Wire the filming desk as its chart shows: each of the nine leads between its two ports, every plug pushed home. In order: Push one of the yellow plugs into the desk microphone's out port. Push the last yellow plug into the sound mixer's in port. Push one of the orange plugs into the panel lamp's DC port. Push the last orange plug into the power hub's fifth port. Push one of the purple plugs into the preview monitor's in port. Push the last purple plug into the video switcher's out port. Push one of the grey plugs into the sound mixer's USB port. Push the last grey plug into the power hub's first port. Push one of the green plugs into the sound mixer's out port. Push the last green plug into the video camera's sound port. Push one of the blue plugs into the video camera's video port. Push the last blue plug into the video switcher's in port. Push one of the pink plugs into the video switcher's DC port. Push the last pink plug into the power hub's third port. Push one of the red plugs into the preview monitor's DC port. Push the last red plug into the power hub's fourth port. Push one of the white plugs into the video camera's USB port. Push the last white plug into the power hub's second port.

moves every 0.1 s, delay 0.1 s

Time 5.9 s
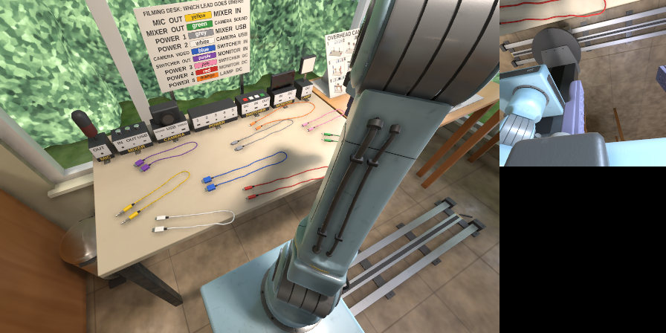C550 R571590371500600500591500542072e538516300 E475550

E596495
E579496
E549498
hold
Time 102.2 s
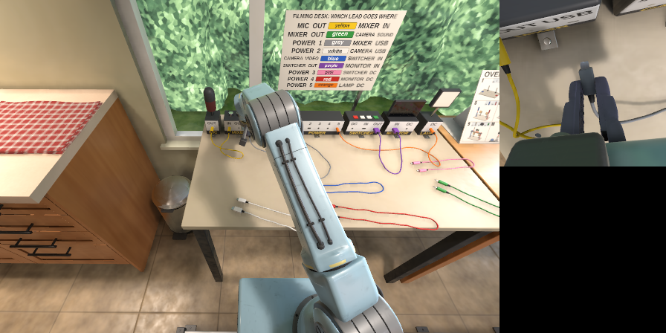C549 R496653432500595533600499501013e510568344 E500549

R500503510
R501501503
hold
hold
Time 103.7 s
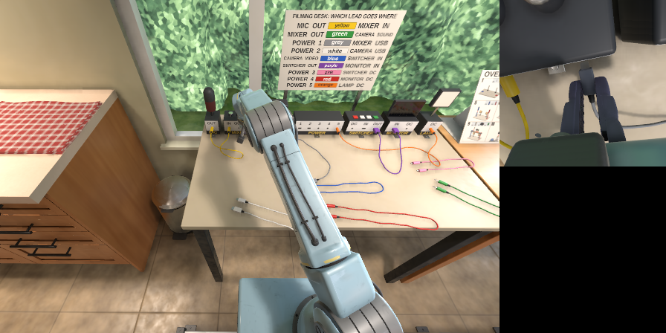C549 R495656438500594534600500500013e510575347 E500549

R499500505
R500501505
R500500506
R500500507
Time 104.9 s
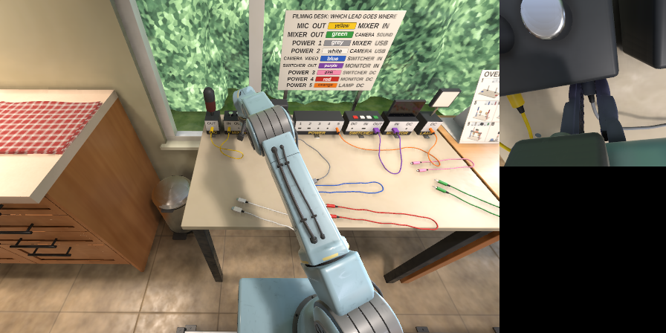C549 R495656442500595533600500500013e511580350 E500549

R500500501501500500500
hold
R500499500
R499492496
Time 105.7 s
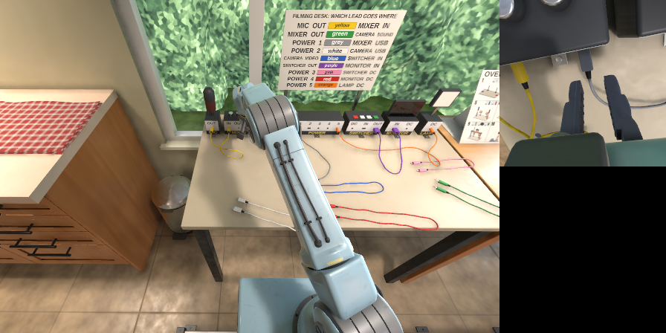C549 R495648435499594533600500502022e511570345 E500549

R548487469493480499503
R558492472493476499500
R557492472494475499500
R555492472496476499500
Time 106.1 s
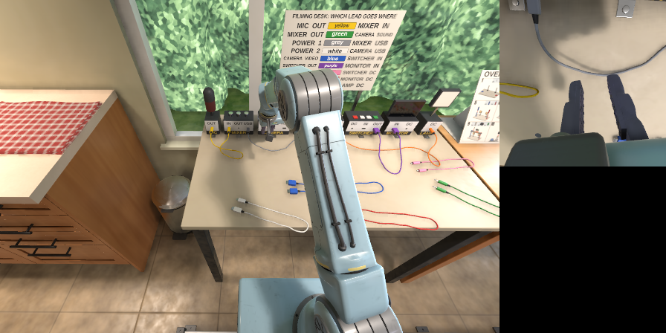C549 R516642421492597524595501531025e526553339 E500549

R557493472497476499500
R558492472499475499500
R556492473500475500500
R555492473501476501500
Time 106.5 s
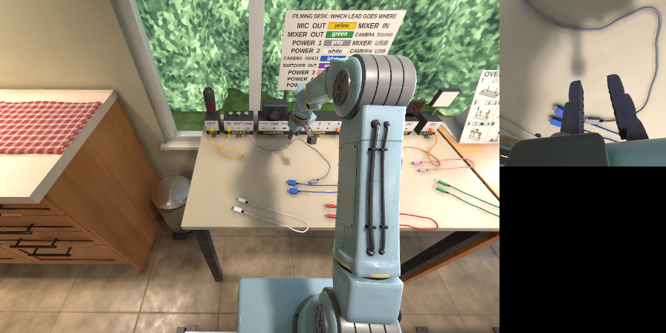C549 R538639410487598517580500561025e548544333 E500549

R557492473502476503500
R556492473503476504500
R554493473503477506500
R548499475502481506500
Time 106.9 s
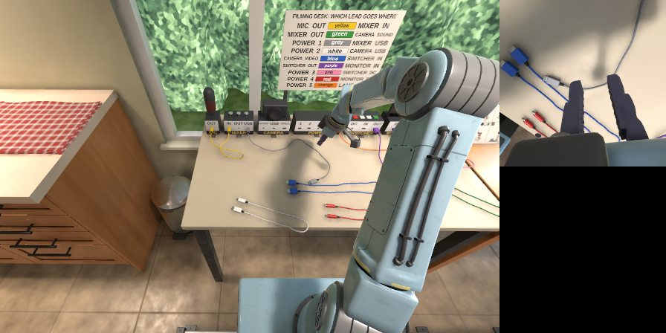C549 R565635397476596513549500587025e570539324 E500549

R544507479502487505500
R532511485501493503500
R520510491
R509507496
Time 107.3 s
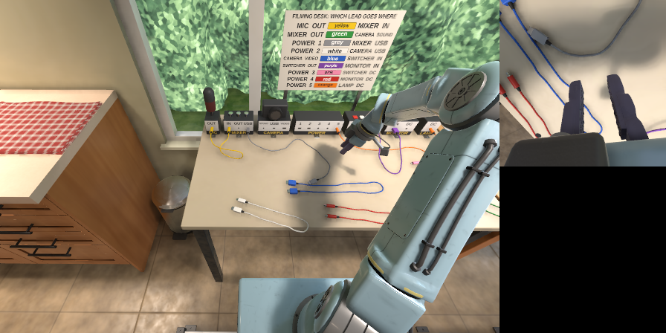C549 R582637389468594511533500594025e586541318 E500549

hold
hold
hold
hold
R496503497500495500500
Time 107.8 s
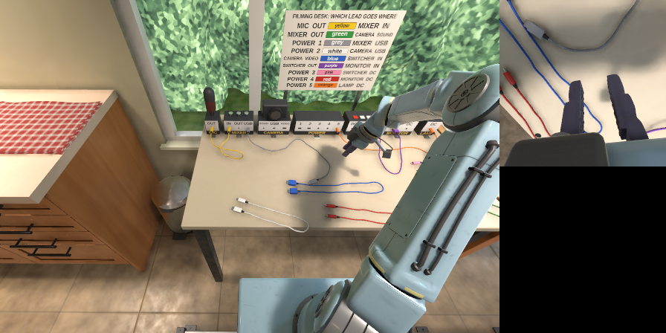C549 R583638388468594511533500594025e588542317 E500549

R491507494500488500500
R485511491500481500500
R481515488500475500500
R477519485500469500500
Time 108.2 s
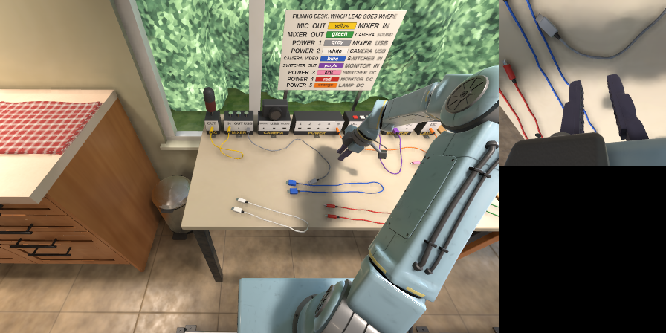C549 R578642385466594504512500599025e588544318 E500549

R474522483500466500500
R474520484500470500500
R477518485500477500500
R484514489500487500500
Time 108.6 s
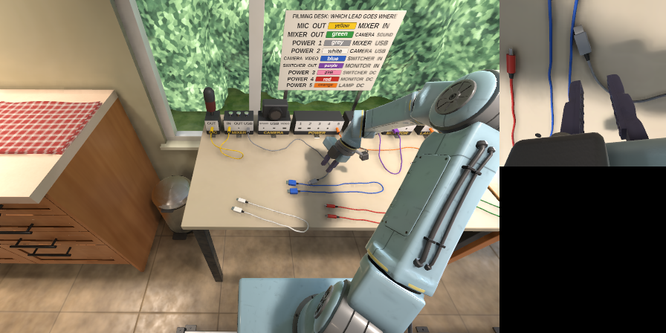C549 R567651378468594489466500594025e589547323 E500549

R489509493
R495504497
R498501499
hold
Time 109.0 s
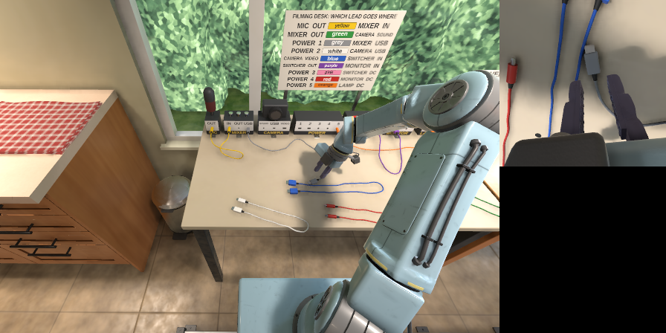C549 R563654375469594486459500591025e588549325 E500549

R500500500
R500501500
R496507500
R492514499
R494517499500499500500
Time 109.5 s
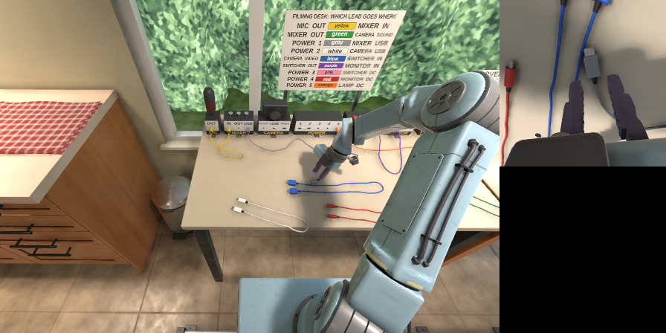C549 R562657375469594486459500591025e588549325 E500549

R498517500
R499514500
R499510501
R500505500
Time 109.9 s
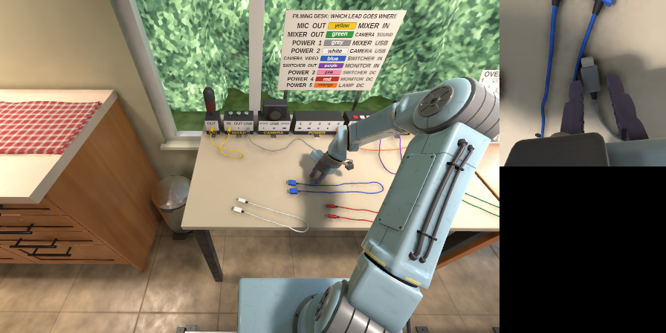C549 R561663375469594486459500591025e588553329 E500549

hold
hold
R500500500500500500475
hold
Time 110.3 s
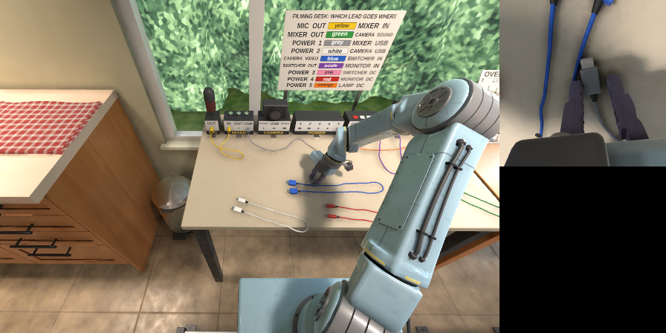C549 R561664375469594486459500591025e588554330 E500549

hold
hold
hold
hold
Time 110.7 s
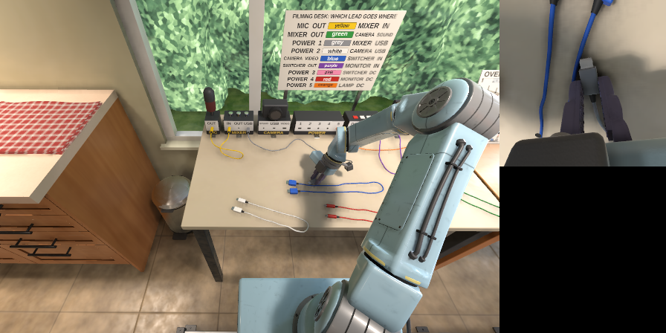C549 R561664375469594486459500591016e588554330 E500549

hold
hold
R500491500
R500480501500502499500
R499470507501509497500
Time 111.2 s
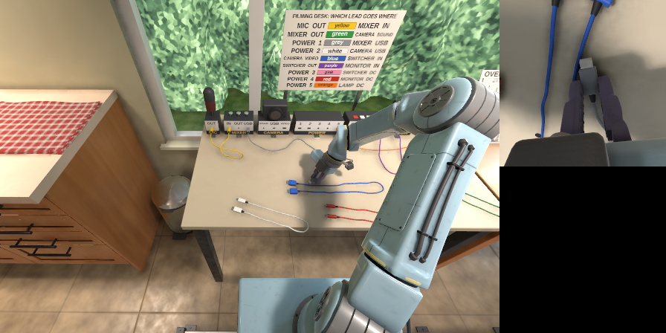C549 R561661375469594486459500591016e588553329 E500549

R497467515502517494500e475475489
R496473523502525490500
R495482529502532488500
R496490533500536487500
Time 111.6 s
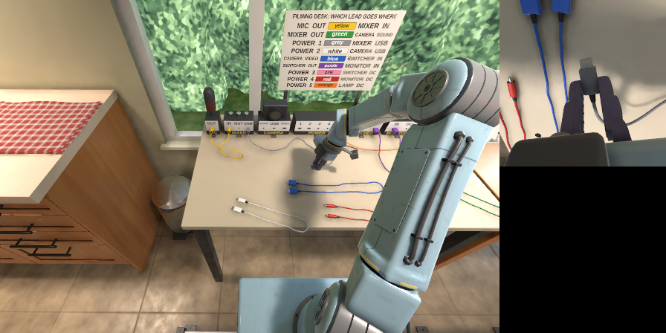C549 R560649383478597497489501599016e578544325 E500549

R496494533499536488500
R494498534498538490500
R494501535498540493500
R494503536500541498500
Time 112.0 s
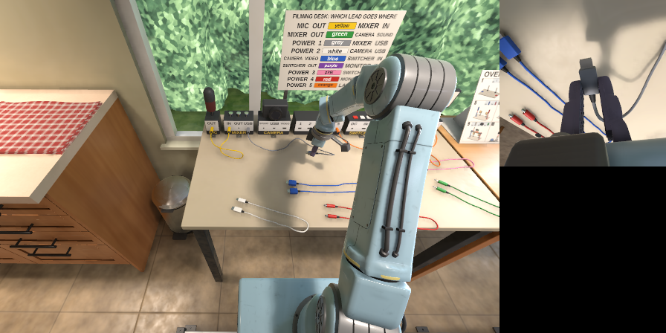C549 R557647398493600503545501589016e561544331 E500549

R494503535504540503500
R495504534508538506500
R495505533510537506500
R495507532511536505500
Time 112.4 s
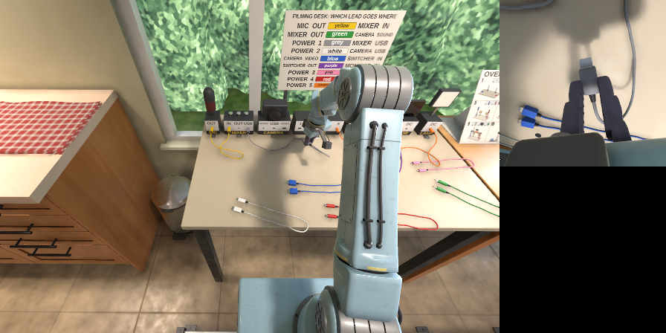C549 R555648413493599513588500548016e554550338 E500549

R494509533512535504500
R496512536510527502500
R498514539508518500500
R499512532504509500500
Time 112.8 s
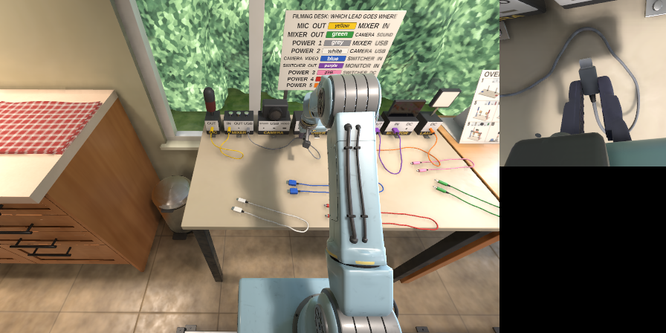C549 R553652428498595531600501504016e546557344 E500549

R500508521
R501504510
hold
hold
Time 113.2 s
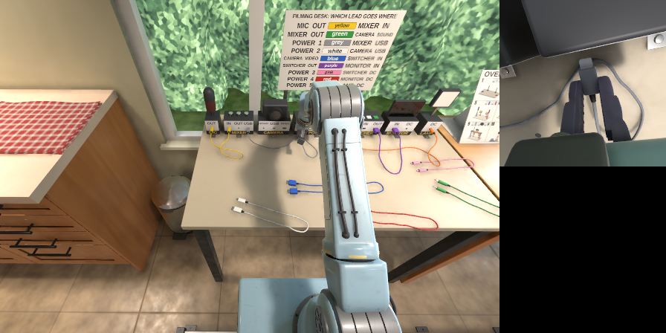C549 R553656436500594533600501499016e544566349 E500549

hold
hold
R499500501
R499500503501500499500
R499500505
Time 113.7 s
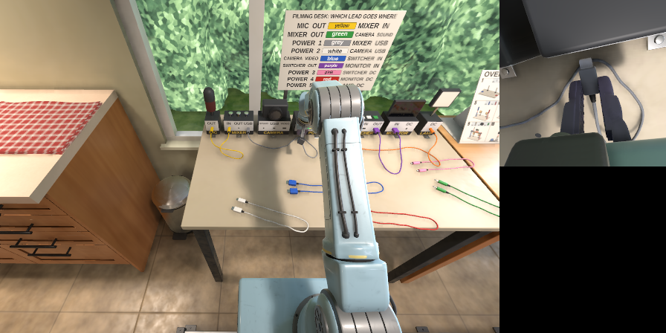C549 R553656437500594533600501499016e544566350 E500549

R500500505501500500500
R501500505
R501499505
R500500505
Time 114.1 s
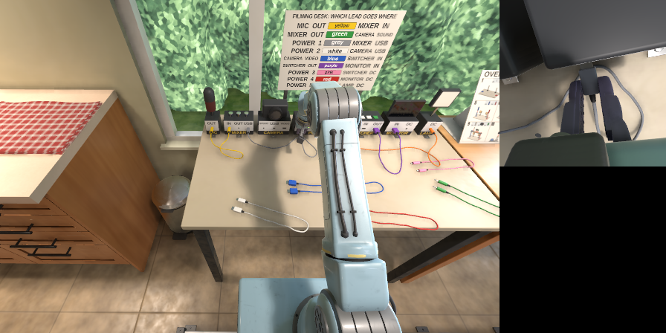C549 R553656438500594534600500500016e544567350 E500549

R500500505
R500500506
R500500507
R500500508
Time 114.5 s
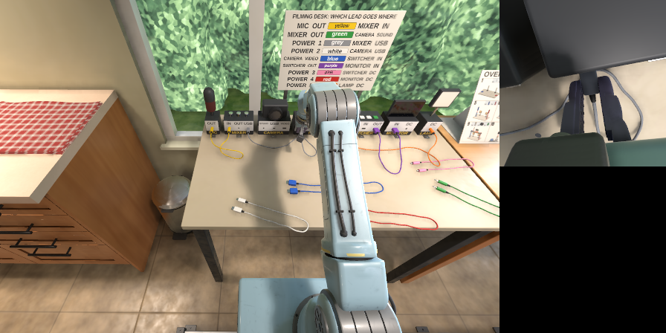C549 R553655440500594534600500499016e544569352 E500549

R500500509
R500500508
R500500506
hold
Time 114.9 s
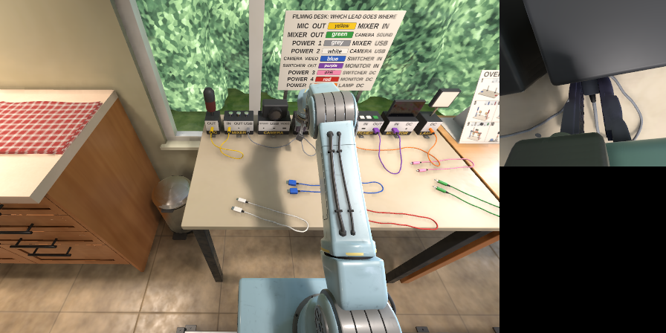C549 R553655442500594533600500499016e544571353 E500549

hold
R500500504
R500500501502499500510
R500500501501499500509
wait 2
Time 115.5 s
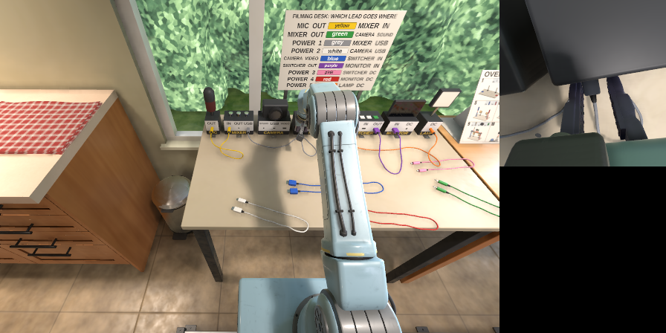C549 R553655442500594534600500500025e544570352 E500549

R500499499
R499492496
R499483489
R502476476
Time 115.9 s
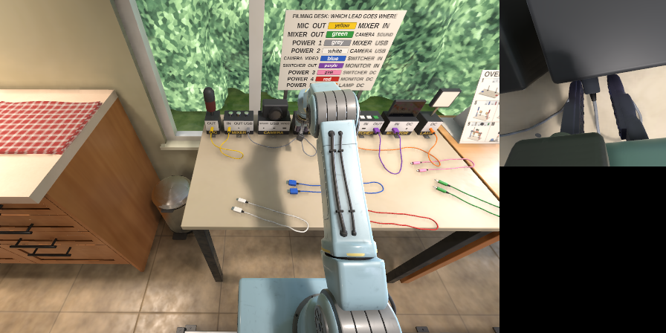C549 R553654441500594534600500500025e544569351 E500549

R509475465500498500500
R528483463500494500500
R546496467500490500500
R556503470499488500500e546487484
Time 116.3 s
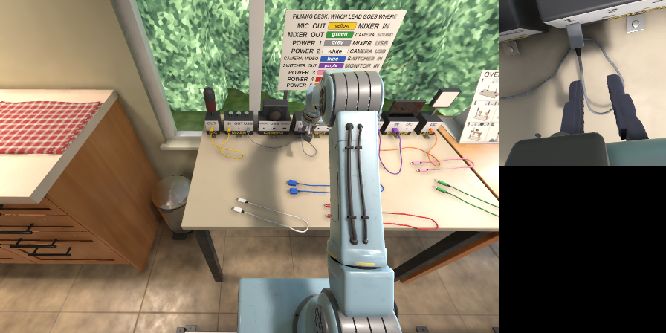C549 R556645430499594534600500503025e549554342 E500549

R557502469499488500497
R554501470500489500500
R556502469500488500500
R556502469500488500500
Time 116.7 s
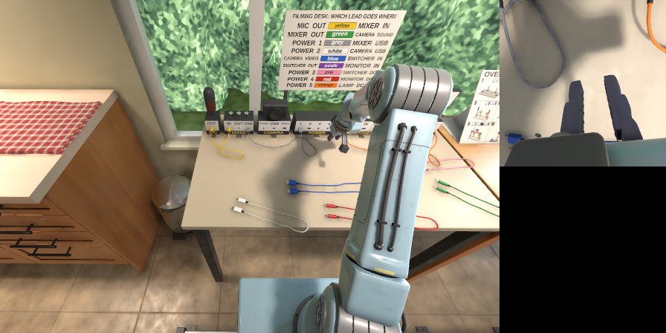C549 R583646415493594533598500522022e569549334 E500549

R555502470500489500500
R556502470500488500500
R556502469499488500500
R555503469499489500500
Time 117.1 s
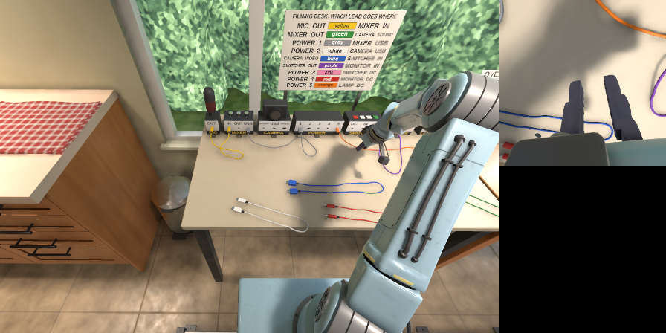C549 R607646401487594532592499539022e590549324 E500549

R556503469500489500500
R556502469500488501500
R554502470500488501500
R556502470500488500500
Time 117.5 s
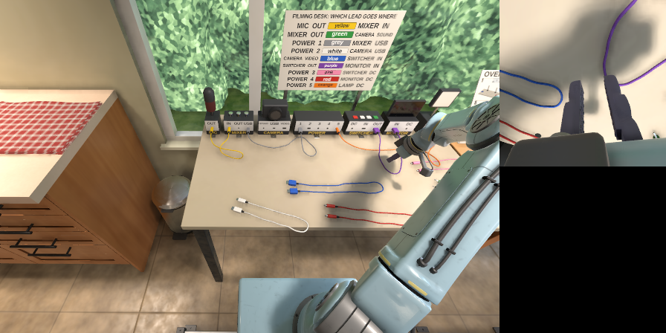C549 R631647388482594528584500555022e606554315 E500549

R556502470500489500500
R555502470500489500500
R554503470500489499500
R549508473500491500500
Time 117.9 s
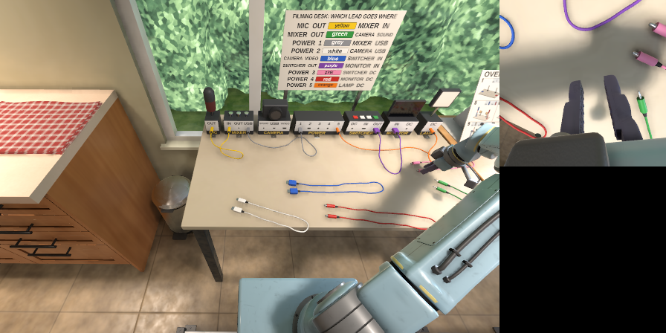C549 R656648374477594525573500569022e620563307 E500549

R542513477500494500500
R530514483500497500500
R518511490
R508506496
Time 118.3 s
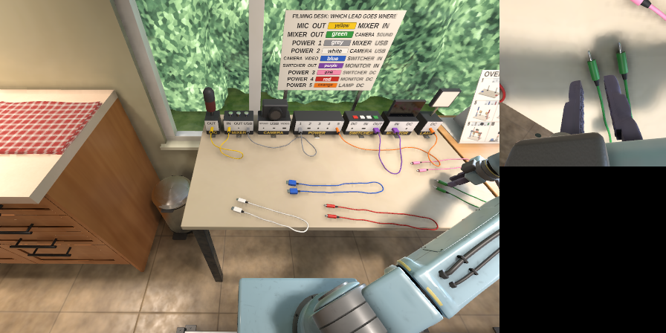C549 R674653364475594522565500576022e629576303 E500549

hold
hold
hold
R496508504500497500500
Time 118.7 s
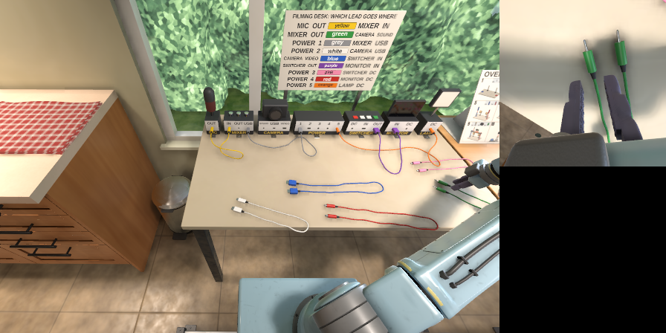C549 R677654363475594522565500576022e630578303 E500549

R493516508500494500500
R495520507499495500500
R498518502
R500514501
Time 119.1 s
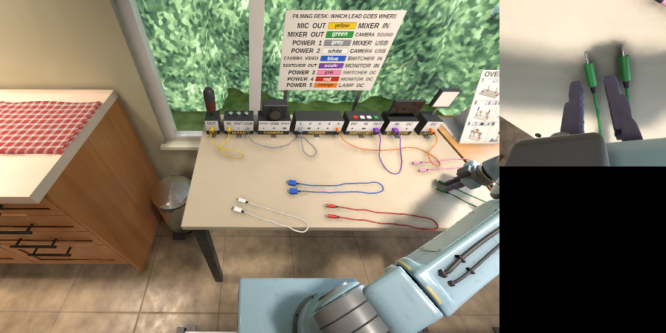C549 R675659365473594521561500579022e630582305 E500549

R501510502500500500478
R501505501
hold
hold
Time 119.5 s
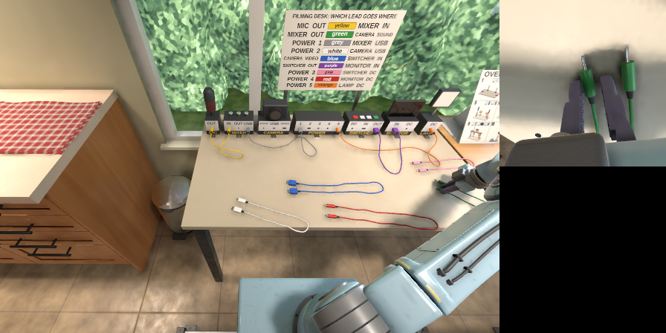C549 R675664366473594520560500580013e631585306 E500549

hold
hold
R500499500
R500491500
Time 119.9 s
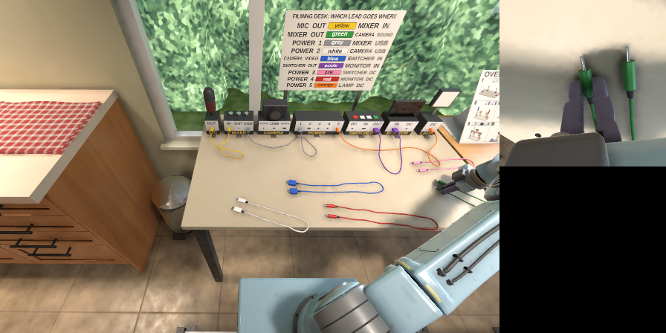C549 R675664366474594520561500580010e631585306 E500549

R499481501
R490470503500501500500
R478465507500503500500
R462470512500505500500
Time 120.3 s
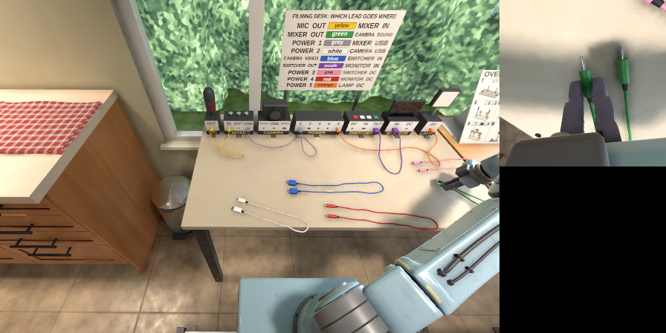C549 R674659366474594520561500579010e629579305 E500549

R448480517500507500500
R442488518500508500500
R442493518500508500500
R442497519500508500500
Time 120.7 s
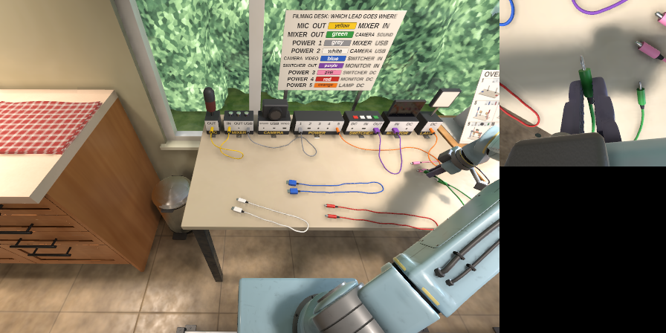C549 R656647372476594522567500574010e619561305 E500549

R441499519500508500500
R441500518500508500500
R442501518500508500500
R442501519500508500500
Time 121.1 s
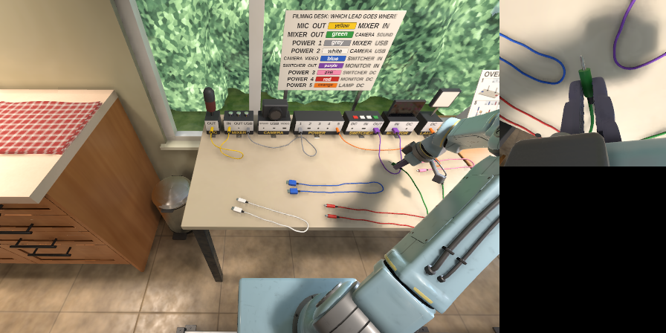C549 R626646381479594526577500563010e606550310 E500549

R441501519500508500500
R441501519500508500500e462488518
R442501519500508500500
R441501519500508500500
